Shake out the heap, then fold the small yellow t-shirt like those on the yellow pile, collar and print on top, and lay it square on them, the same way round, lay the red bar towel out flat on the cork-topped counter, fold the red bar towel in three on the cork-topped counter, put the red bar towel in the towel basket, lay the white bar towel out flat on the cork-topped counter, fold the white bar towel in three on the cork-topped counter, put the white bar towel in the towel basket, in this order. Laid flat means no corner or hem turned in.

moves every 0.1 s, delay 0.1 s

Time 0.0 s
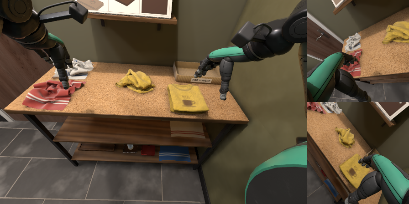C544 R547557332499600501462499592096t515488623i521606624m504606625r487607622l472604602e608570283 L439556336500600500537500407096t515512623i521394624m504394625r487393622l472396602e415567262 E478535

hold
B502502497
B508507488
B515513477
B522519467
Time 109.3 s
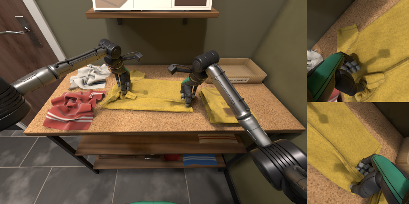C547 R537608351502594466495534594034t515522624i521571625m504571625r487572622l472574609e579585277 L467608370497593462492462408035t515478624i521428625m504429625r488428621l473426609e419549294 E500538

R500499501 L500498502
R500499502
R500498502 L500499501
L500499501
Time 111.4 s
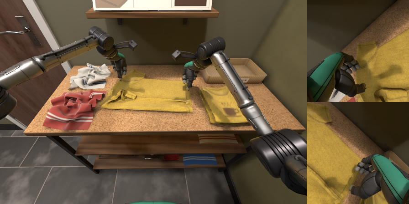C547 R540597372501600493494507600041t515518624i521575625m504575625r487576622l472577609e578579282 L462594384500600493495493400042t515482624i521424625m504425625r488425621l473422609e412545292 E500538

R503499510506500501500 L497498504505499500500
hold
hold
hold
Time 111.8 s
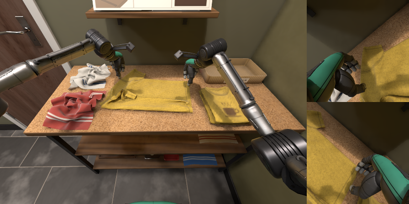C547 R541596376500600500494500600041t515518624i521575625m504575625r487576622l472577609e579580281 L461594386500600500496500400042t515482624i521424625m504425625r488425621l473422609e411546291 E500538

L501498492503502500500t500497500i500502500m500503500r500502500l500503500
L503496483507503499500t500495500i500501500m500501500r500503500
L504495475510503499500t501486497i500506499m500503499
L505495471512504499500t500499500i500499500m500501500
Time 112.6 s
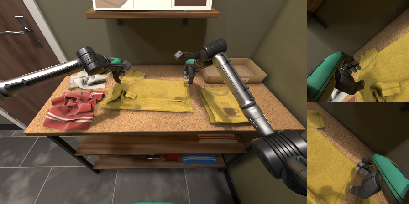C547 R541596376500600500494500600041t515518624i521575625m504575625r487576622l472577609e579580281 L463591371503597524488525404029t515473624i521429625m504428625r488427621l472425609e394548278 E500538

R500500500 L503509473515506498500t500503500
L502514474515506497500
L502518476514505497500
L502520481512504497500
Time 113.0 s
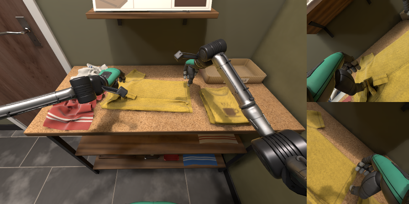C547 R541597376500600500494500600041t515518624i521575625m504575625r487576622l472577609e579580281 L465595359510587548481549415036t515479625i521428626m504427625r488427621l472425609e385555265 E500538

L501518489507503498500
L500514496503502499500
L500512500
L501511502
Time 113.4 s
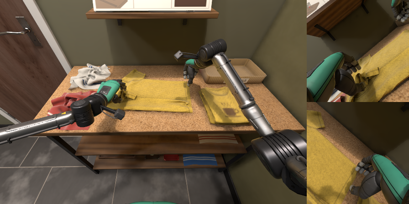C547 R541596376500600500494500600041t515518624i521575625m504575625r487576622l472577609e579580281 L466601355515582555480557421036t515479625i521428626m504427625r488427621l472425609e385558261 E500538

L501509504e504502506
L501507506
L501505507
L501503506
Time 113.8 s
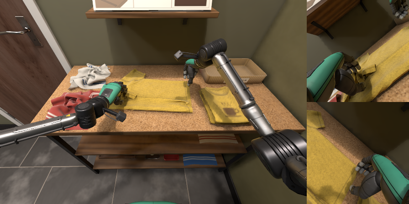C548 R541596376500600500494500600041t515518624i521575625m504575625r487576622l472577609e579580281 L466605357515582555480557421036t515479625i521428626m504427625r488427621l472425609e386560263 E500538

L501501503
L500500501
hold
hold
L500500500t500494500i500506500m500505500r500504500l500505500
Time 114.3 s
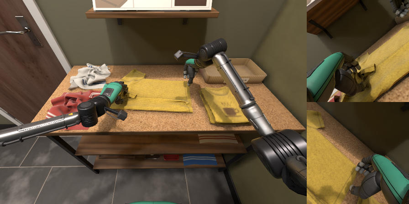C547 R541596376500600500494500600041t515518624i521575625m504575625r487576622l472577609e579580281 L467606358515582555480557421036t515479625i521428626m504427625r488427621l472425609e387560264 E500538

L500501501
L500501502t500494500i500506500m500505500r500504500l500505500
L500501502t500494500i500506500m500505500r500504500l500505500
L500501502t500495500i500506500m500505500r500504500l500505500
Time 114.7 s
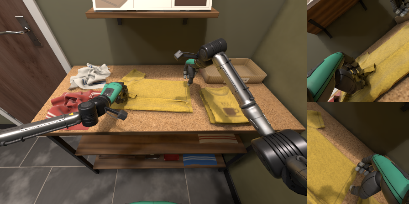C548 R541596376500600500494500600041t515518624i521575625m504575625r487576622l472577609e579580281 L467606359515582555480557421023t515472625i521435626m504434625r488432621l472431609e387561264 E500538

L500502502t500495500i500506500m500505500r500504500l500505500
L500502503t500495500i500506500m500505500r500504500l500505500
L500501503t500495500i500506500m500505500r500504500l500505500
L500501502t500495500i500506500m500505500r500504500l500505500
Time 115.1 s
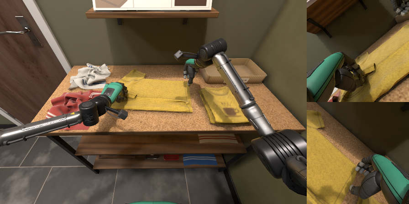C548 R541596376500600500494500600041t515518624i521575625m504575625r487576622l472577609e579580281 L466607360515582555480557421009t515466625i521443626m504440625r488438621l472438609e388561265 E500538

L500501502t500494500i500507500m500505500r500504500l500505500
L500501502t500494500i500507499m500505500r500504500l500505500
Lt500494500i500507499m500505500r500504500l500505500
Lt500493500m500505500r500504500l501505500
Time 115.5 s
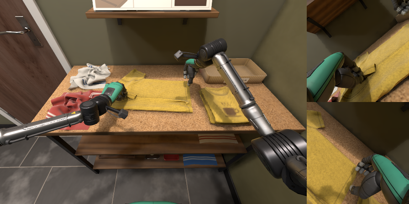C548 R541596376500600500494500600041t515518624i521575625m504575625r487576622l472577609e579580281 L467607361515582555480557421000t515460625i521450626m504446626r488443621l472444609e388561265 E500538

L500500500t500493499m500506500r500504500l501505500
Lm500506499r500504500l500505500
Lt502487496i499506498m500504498r500508500
Lt503474490i498513494m500507496l500502500
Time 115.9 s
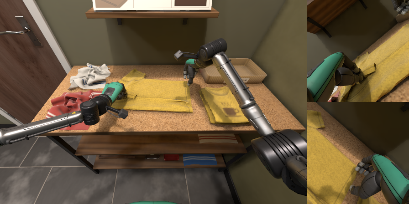C547 R541596376500600500494500600041t515518624i521575625m504575625r487576622l472577609e579580281 L467608361515582555480557421000t514459626i521451625m504450626r488448622l472450609e388562265 E500538

Lt505463483i498519491m501510494
Lt506461481i499521490
hold
Li498523489
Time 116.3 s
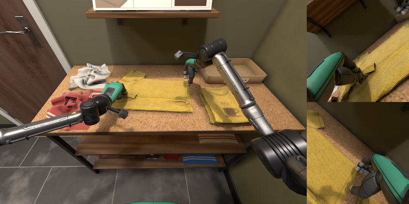C547 R541596376500600500494500600041t515518624i521575625m504575625r487576622l472577609e579580281 L467608361515582555480557421000t514453624i521448626m505452625r488453621l472451609e388562265 E500538

hold
Lt505467482
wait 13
L500496501499500501500
L500493502498500501500
L500490504496500501500
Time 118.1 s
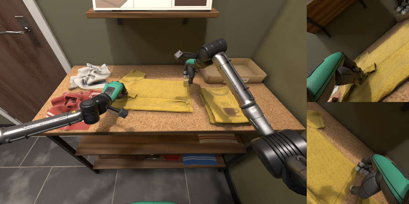C547 R541596376500600500494500600041t515518624i521575625m504575625r487576622l472577609e579580281 L467607362514583555479556420000t515453624i523449626m505452625r488453621l472451609e388561265 E500538

L500487505494499501500
L500487507494499501500
L500489508493500502500
L501491510492499502500
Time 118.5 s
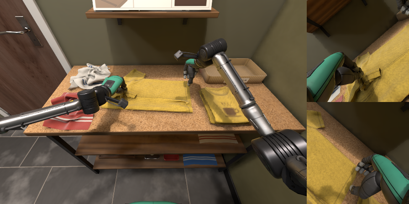C547 R541596376500600500494500600041t515518624i521575625m504575625r487576622l472577609e579580281 L466602364512587547479549416000t515453624i523449626m505452625r488453621l472451609e388557268 E500538

L501492512492498502500t500504500i498501499m499498500r500496500l500496500
L501494511493498502500
L501495508495498501500i499502499
Lt502480491i499513495m500504498
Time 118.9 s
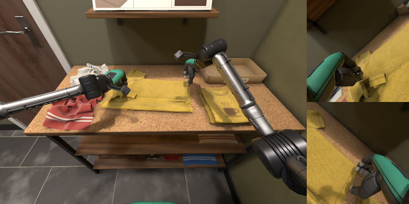C548 R541596376500600500494500600041t515518624i521575625m504575625r487576622l472577609e579580281 L467600368509592538479539410000t515457625i521447626m505451625r488450621l472448609e391553273 E500538

Lt504470485i498518492m500507496
Lt504472486
Lt503478490i497514494m500506497
Lt503482491i496513494m501505497
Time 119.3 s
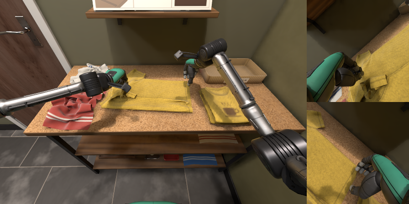C547 R541596376500600500494500600041t515518624i521575625m504575625r487576622l472577609e579580281 L467599368508593537480538410000t514452623i524449626m503451624r488449621l472447609e392552275 E500538

Lt503484492i496512495m501504498
Lt503485493i497512495
Lt504481491i499515494m501505498
hold
Lt504482491i498514494
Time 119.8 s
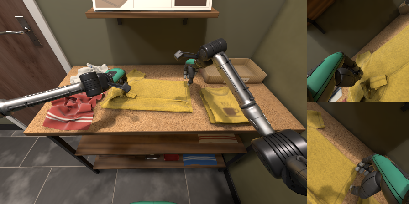C547 R541596376500600500494500600041t515518624i521575625m504575625r487576622l472577609e579580281 L467599368508593537480538410000t515452623i524449626m504450625r488449621l472447609e392552275 E500538

Lt502486494i496510496m500505498
Lt502485493i496511495
hold
Lt503488495i498510496m501504498
Lt503487495i498511496
Lt503486494
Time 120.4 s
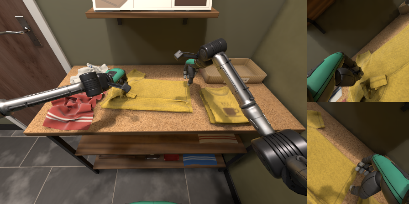C548 R541596376500600500494500600041t515518624i521575625m504575625r487576622l472577609e579580281 L467600368508593537480538410000t514452623i522448626m504450625r488449621l472447609e392552275 E500538

Lt502488495i498511496
Lt502493497i498508497m500502499
hold
Lt502492497
Lt502488495i498510496m500504498
Lt503487495i498511496
hold
Lt503490496i498509496m501503498
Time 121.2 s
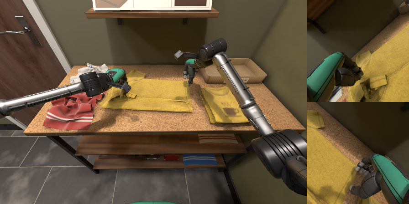C548 R541596376500600500494500600041t515518624i521575625m504575625r487576622l472577609e579580281 L467599368508593537480538410000t514452623i522448626m504450625r488449621l472447609e392552275 E500538

Lt502496499i499506498m501501499
Lt502494498i499507497m500502499
Lt503487494i499512495m500504497
Lt502490495i498510496m500504498
Lt503486493i498512495m501505497
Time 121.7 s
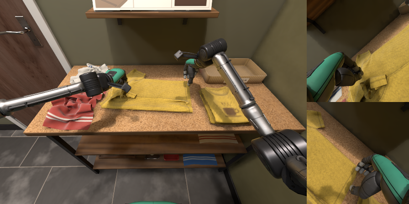C548 R541596376500600500494500600041t515518624i521575625m504575625r487576622l472577609e579580281 L467599368508593537480538410000t514452623i522448626m504450625r488449621l472447609e392552275 E500538

Lt504480490i497515493m501506497
Lt505478489i498517493m501507497
Lt505477488i498517492m501507496
Lt505479490i502518493m501507496
Lt504483492i500516494m501506497
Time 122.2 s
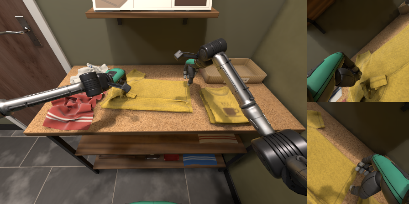C548 R541596376500600500494500600041t515518624i521575625m504575625r487576622l472577609e579580281 L467599368508593537480538410000t514450622i523449626m504450625r488449621l472447609e392552275 E500538

Lt503484492i495510496
Lt501499500i496501499m500503499
Lt502500500
Lt502500500i498502499m500503499
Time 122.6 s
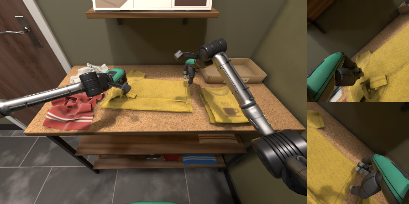C548 R541596376500600500494500600041t515518624i521575625m504575625r487576622l472577609e579580281 L467599368508593537480538410000t514449622i522451625m504449626r488449621l472447609e392552275 E500538

Lt504484492i498511495m501507496
Lt505481491i498512495m501508496
Lt505482491
Lt504484492i498510495
Lt504489495i498508496m501506497
Lt504488494m501507497
Lt505485492i498510495m501508496
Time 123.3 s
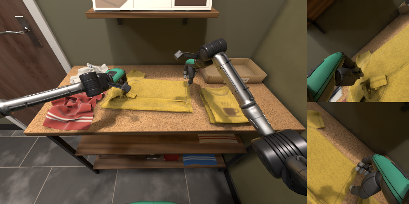C548 R541596376500600500494500600041t515518624i521575625m504575625r487576622l472577609e579580281 L467599368508593537480538410000t512449622i521452624m503448626r488449621l472447609e392552275 E500538

Lt505483491i499511495
Lt506481490i499512494
Lt506480490m501509496
Lt505481490i497511495
Lt504483491
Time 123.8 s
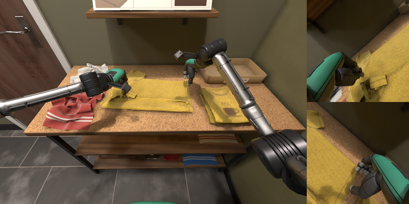C548 R541596376500600500494500600041t515518624i521575625m504575625r487576622l472577609e579580281 L467599368508593537480538410000t514447621i523454624m503448626r488449621l472447609e392552275 E500538

Lt504485492i497509496m502508496
L499499498498499501500t504492496i499504498m502504498r500497501l500497500
L498500495496499501500t503510502i500491501m501494500r499489501l499491500
L498501491495498501500t502525503i501480502m500487500r500485501l499484500
